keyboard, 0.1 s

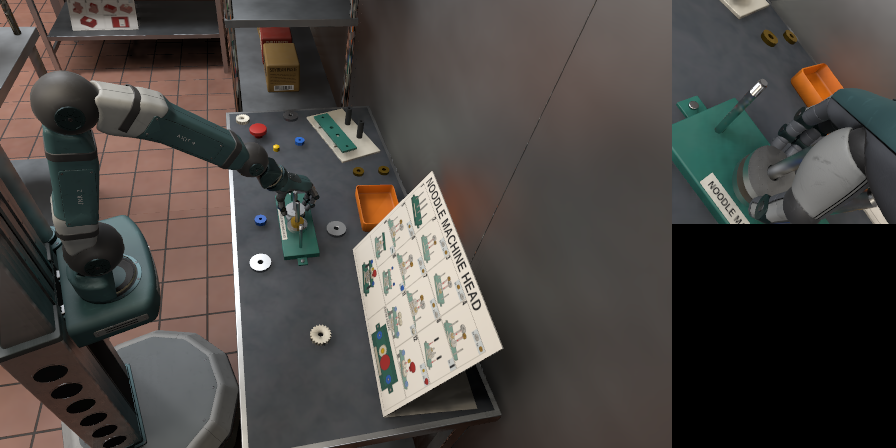R -47 832 820, 0 100 0, 89 0 45, 45, tips 14 14 124, 24 74 126, 6 74 125. Base. Camera 883, 5 73 68, 100 -7 0

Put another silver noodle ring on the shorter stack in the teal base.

> z2 thumb 0 -4 0 index 0 3 0 middle 0 3 0
